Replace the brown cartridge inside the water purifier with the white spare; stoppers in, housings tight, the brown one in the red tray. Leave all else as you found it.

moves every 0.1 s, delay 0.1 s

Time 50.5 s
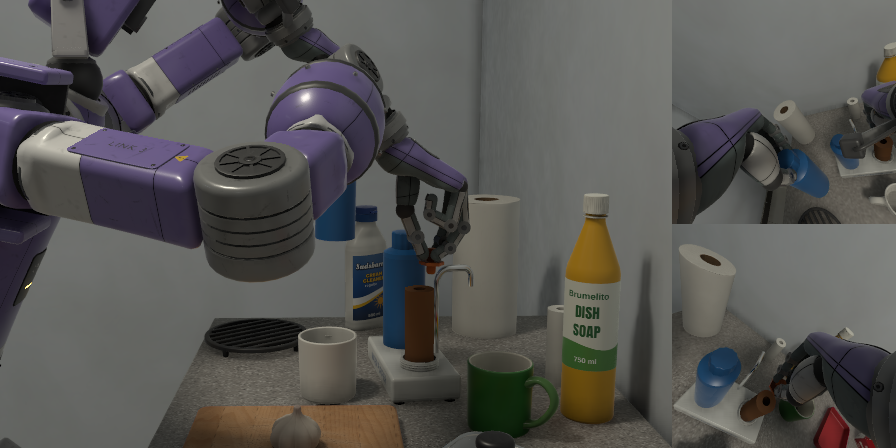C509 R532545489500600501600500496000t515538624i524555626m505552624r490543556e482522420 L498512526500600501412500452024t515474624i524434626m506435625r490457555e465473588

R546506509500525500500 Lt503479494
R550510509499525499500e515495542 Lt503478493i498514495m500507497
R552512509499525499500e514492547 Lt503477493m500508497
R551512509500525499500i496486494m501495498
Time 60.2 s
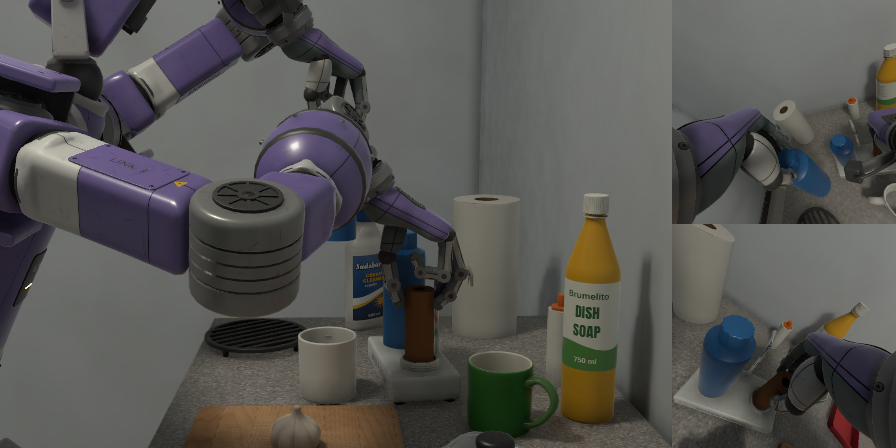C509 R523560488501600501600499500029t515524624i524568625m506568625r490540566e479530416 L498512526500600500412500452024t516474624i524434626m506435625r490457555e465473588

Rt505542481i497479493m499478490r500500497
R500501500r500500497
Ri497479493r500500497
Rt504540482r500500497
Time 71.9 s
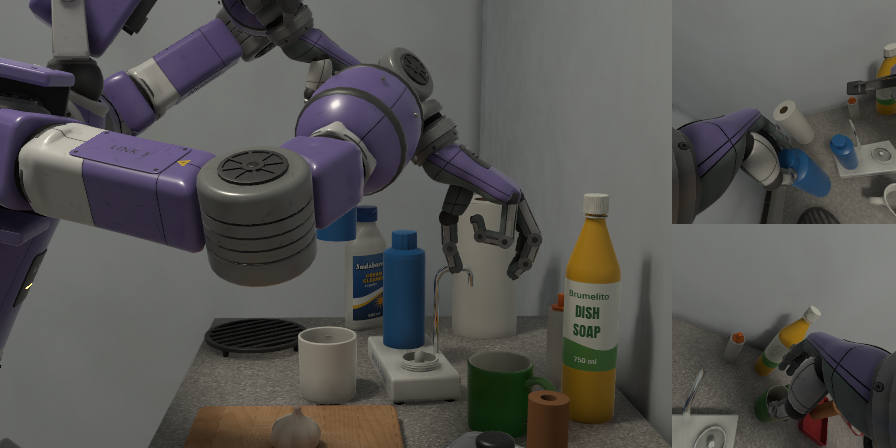C509 R542546482500600501594500466049t515514624i524579625m506579626r490540566e485523427 L498512526500600500412500452024t516474624i524434626m506435625r490457555e465473588

R532505535500514499500e517490553
R541511528500516499500e513491555
R544516520500517500500
R539517511500514499500
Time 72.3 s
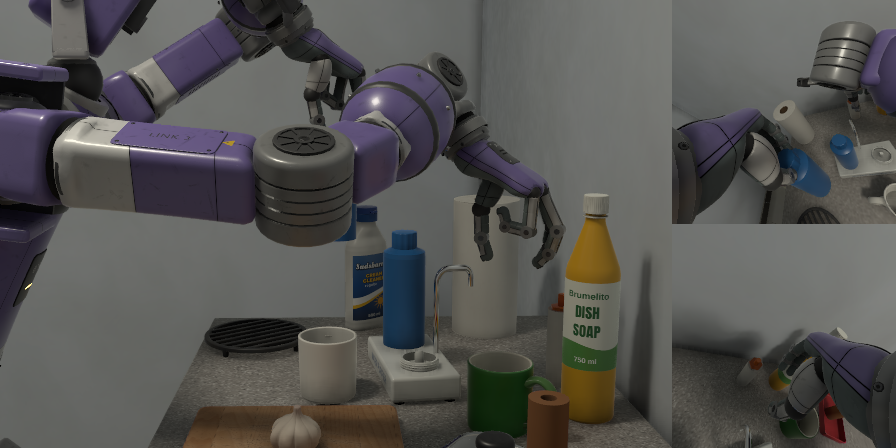C509 R556549493500600500586500449049t515514624i524579625m506579626r490540566e491519450 L498513526500600500412500452024t516474624i524434626m506435625r490457555e465473588

R531517505500511499500
R520513500500507499500
R511508498
R505504498 Lt502478493
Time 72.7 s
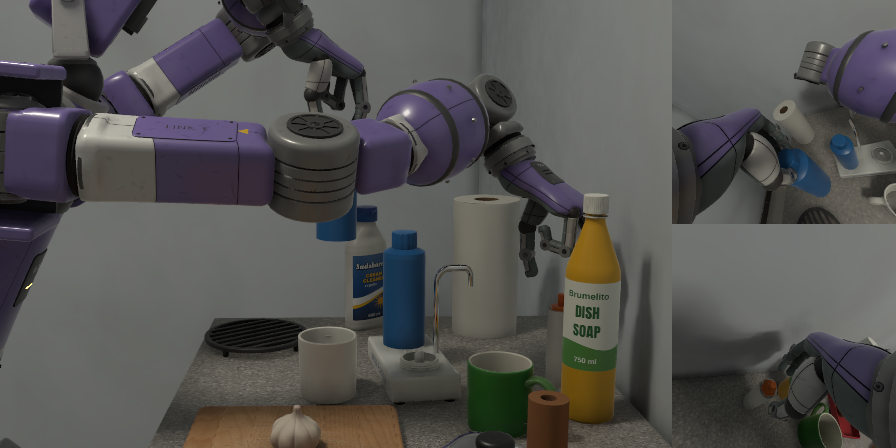C509 R567555495499600500577500437049t515514624i524579625m506579626r490540566e491518462 L498512526500600500412500452024t516474624i524434626m506435625r490457555e465473588

R502502499500500499500
hold
hold
hold
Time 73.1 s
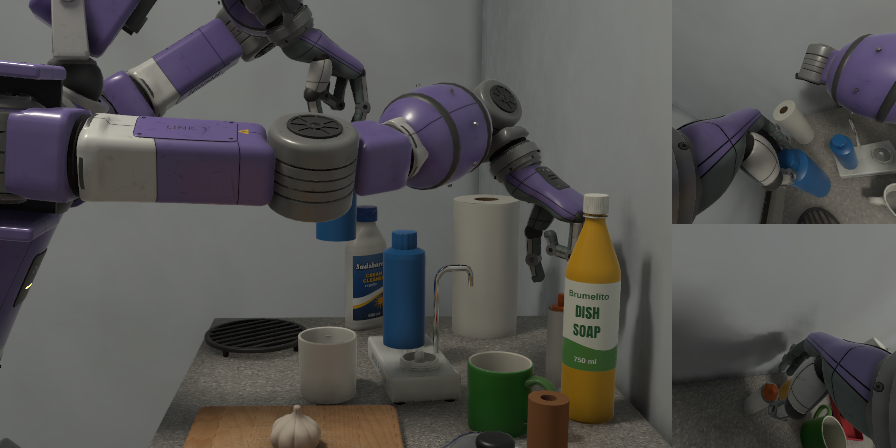C509 R568556495500600500577500437049t515514624i524579625m506579626r490540566e491518462 L498512526500600500412500452024t515474624i524435626m506435625r490457555e465473588

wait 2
R500504500
R500510500
R500517500
R500522500t500503500i500497500m500496500
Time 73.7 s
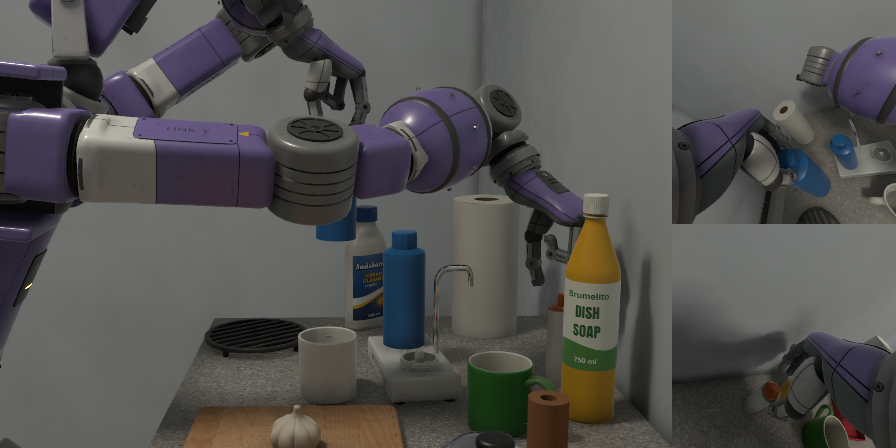C509 R568560495500600500577500437049t515514624i524579625m506579626r490540566e491520462 L498512526500600500412500452024t515474624i524435626m506435625r490457555e465473588

R500524500t500509500i500491500m500491500
R500522500t500512500i500488500m500487500
R500515500t500511500i500488500m500487500
R500509500t500510500i500494500m500494499
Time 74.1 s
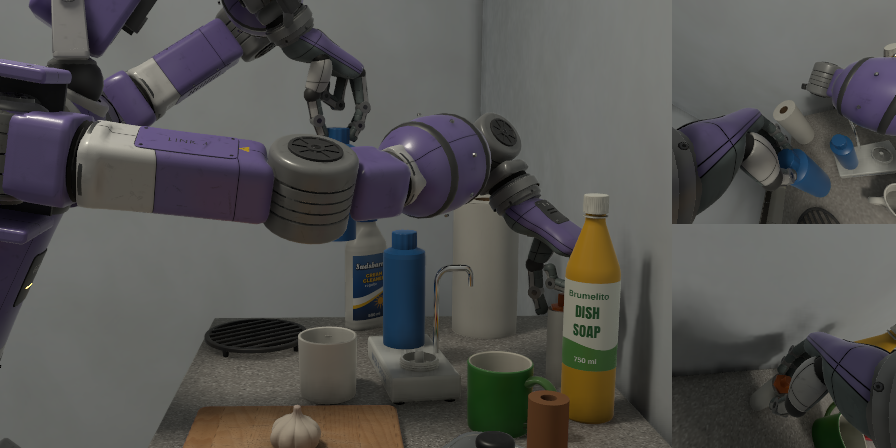C509 R568568495500600500577500437029t515523625i524568626m507567626r490540566e490525462 L498512526500600500412500452024t515474624i524435626m506435625r490457555e465473588

Rt501507498i499496499m500496498
Rt503524492i498489496m499489495r500500497
R500505500t505538483i497481493m499481491
Rt505542481i497479492m499480490r500500497
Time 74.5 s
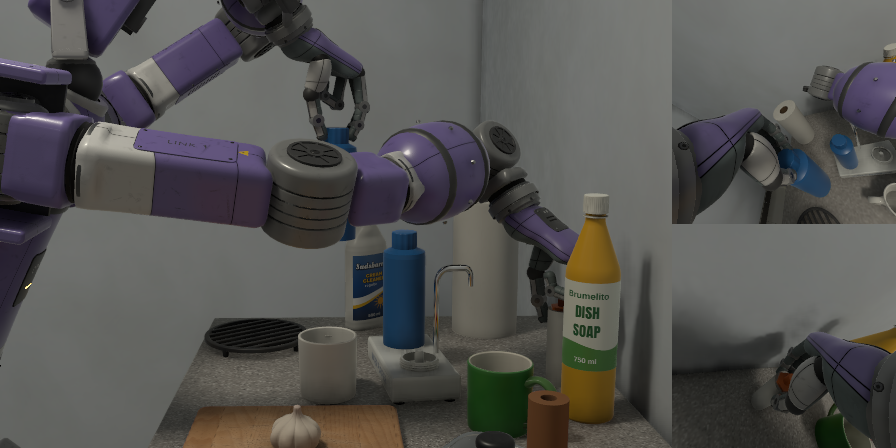C509 R568569495501600500577499437026t515525624i524567625m506566625r490540564e490525462 L498512526500600500412500452024t515474624i524435626m506435625r490457555e465473588

Rt505542481i497478492m499478491r500500497
hold
R500502500r500500497
R500499500m500479490r500501497
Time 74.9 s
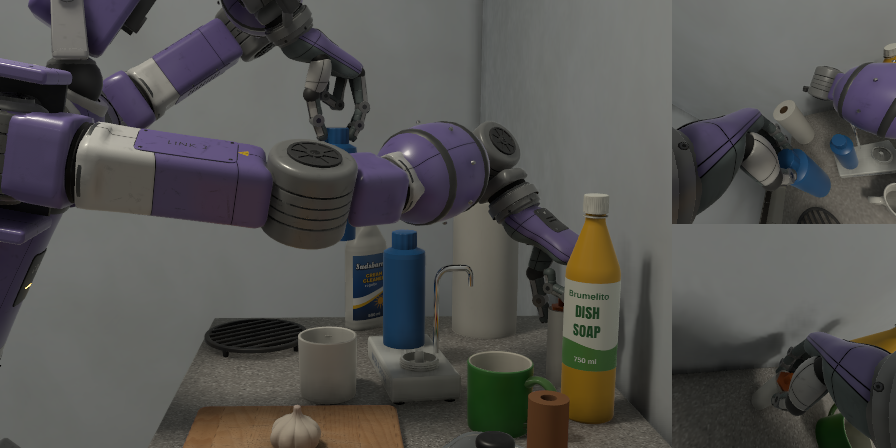C509 R568569495501600500577499437025t515526624i525566625m505566625r490540561e490525462 L498512526500600500412500452024t515474624i524435626m506435625r490457555e465473588

R500493499
R500487499r500501497
R499485500
R499488501
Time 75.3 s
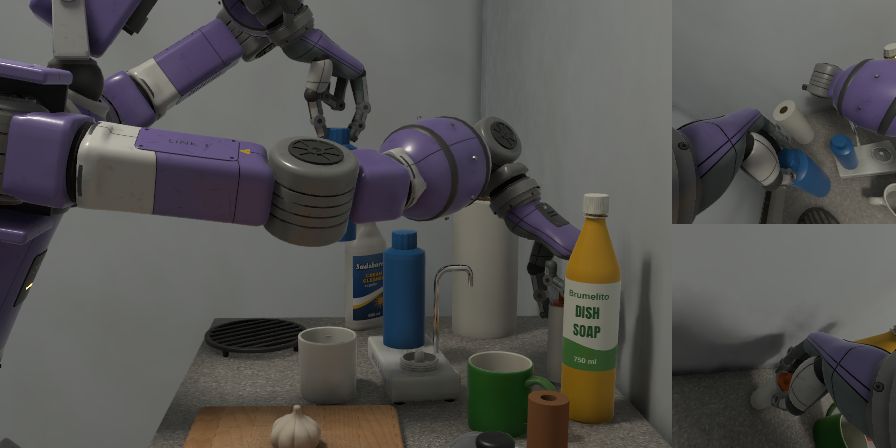C509 R568565495500600500577500437025t515526624i525566625m506566625r490541557e490523462 L498512526500600500412500452024t515474624i524435626m506435625r490457555e465473588

Rr500501499
hold
hold
R498495499 Lt504478493i497515495
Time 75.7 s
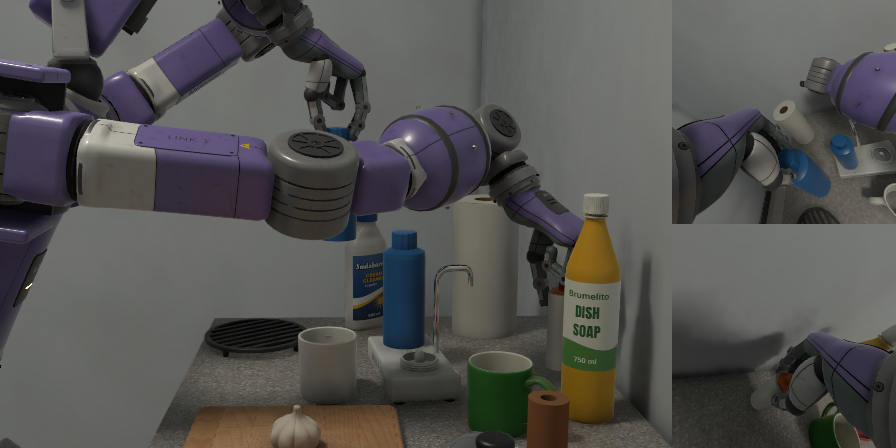C509 R568563495500600500577500437025t515526624i525566625m506566625r490542556e491523462 L498512526500600500412500452024t515474624i524435626m506435625r490457555e465473588

R495490499500498500500e501495490
R487484498501495500500e501496477
R478480495500491500500
R469478489500485500500
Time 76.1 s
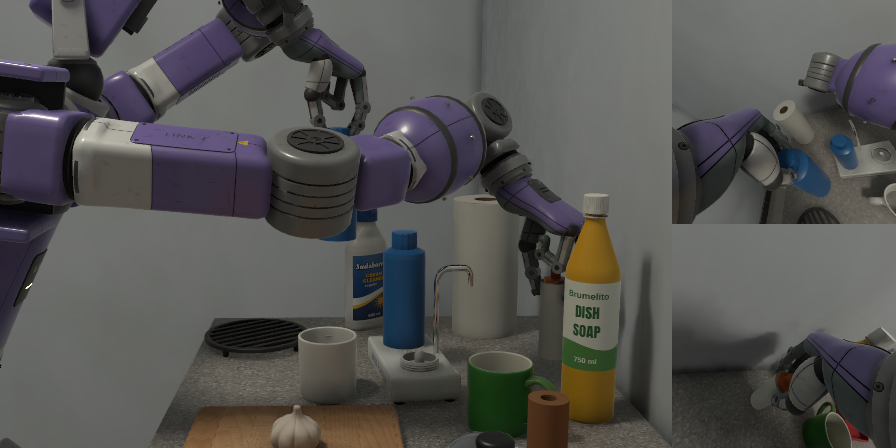C509 R563557494501600500582500442025t515526624i525566625m506566625r490542556e491522453 L498512526500600500412500452024t516474624i524434626m506435625r490457555e465473588

R461479484500480500500
R457484480500476501500
R456490481500475501500e485504446
R453494487500476501500e483503452
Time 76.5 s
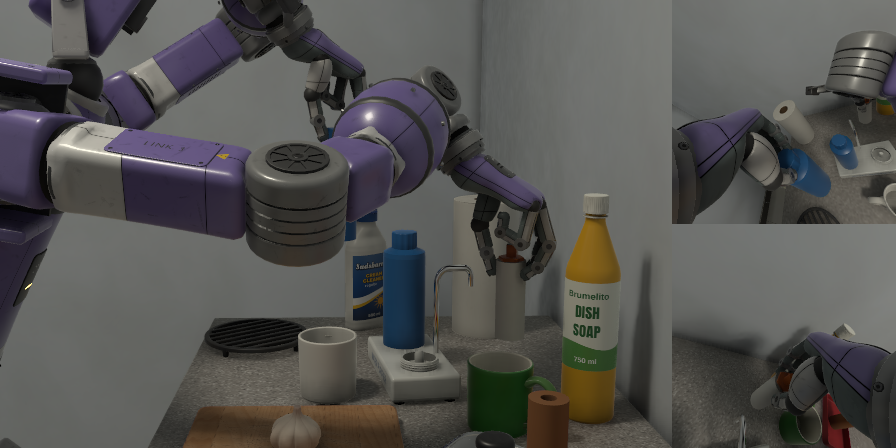C509 R543550487501600500597499475025t515526624i525566625m506566625r490542556e486524430 L498512526500600500412500452024t516474624i524434626m506435625r490457555e465473588

R451498494500479501500e484504463
R455502501500484501500
R462505504500488501500
R475505505500493501500
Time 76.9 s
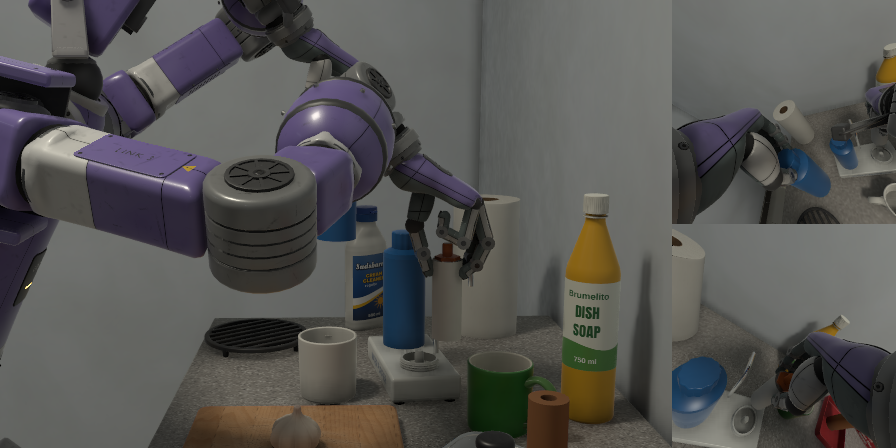C509 R525551487501600500600499497025t515526624i525566625m506566625r490542556e481527419 L498512526500600500412500452024t516474624i524434626m506435625r490457555e465473588

R485504503500496501500
Rt506542480i495478491r500501500
R498500500
hold
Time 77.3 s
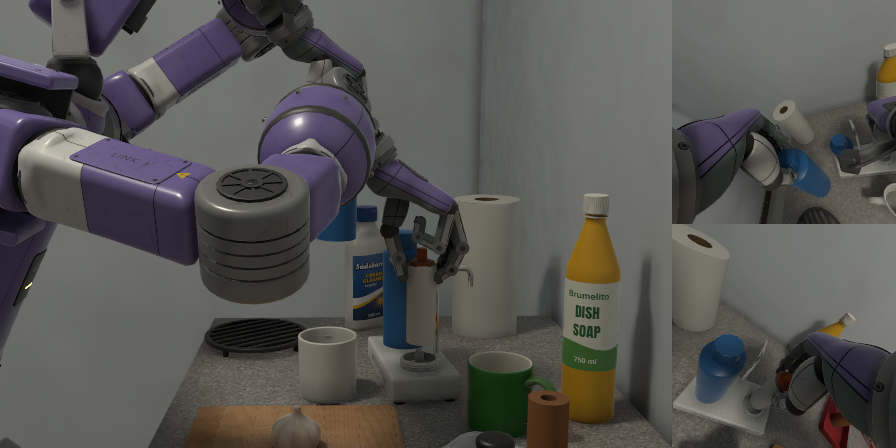C509 R523552488501600500600499499026t515525624i523567625m506566625r490543556e480528418 L498512526500600500412500452024t516474624i524434626m506435625r490457555e465473588

Lt502477493
hold
hold
hold
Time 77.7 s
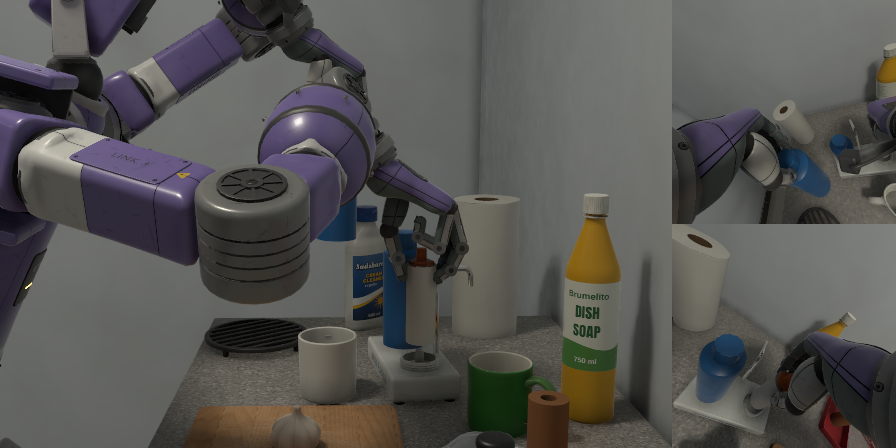C509 R523552488500600500600500499026t516526624i523567625m506566625r490543556e480528418 L498512526500600500412500452024t515474624i524434626m506435625r490457555e465473588

R500501500
R500503500
R500506499 Lt503478493m500507497
R500509499
R500510500t503542480
